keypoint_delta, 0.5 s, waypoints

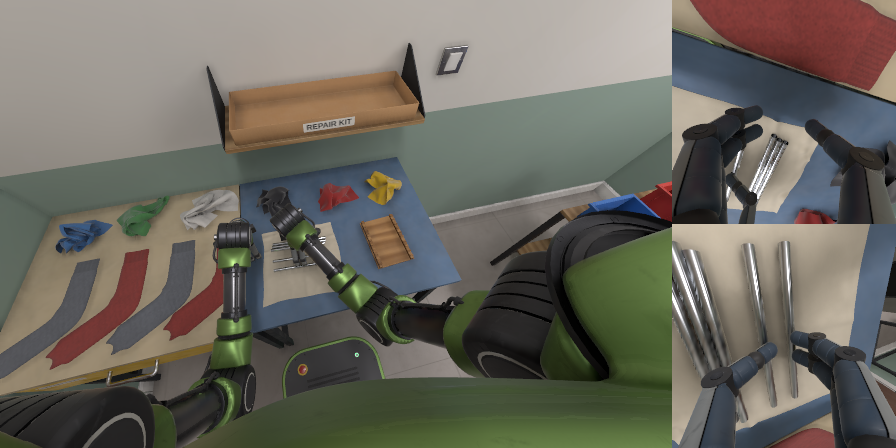R -124 793 346, 8 94 -33, 17 -34 -92, 14, tips 0 -16 145, 12 15 146, -12 16 147. L -291 762 374, -1 100 6, -43 -6 90, 46, tips 0 32 146, 12 -31 147, -12 -31 146. Base. Camera 1604, 0 85 53, 100 0 0

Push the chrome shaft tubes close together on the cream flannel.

R501495502498503511503494487t500489503i500501501m500502500 L506504509512502492501497497t500500500i500500500m500500500 B500500500
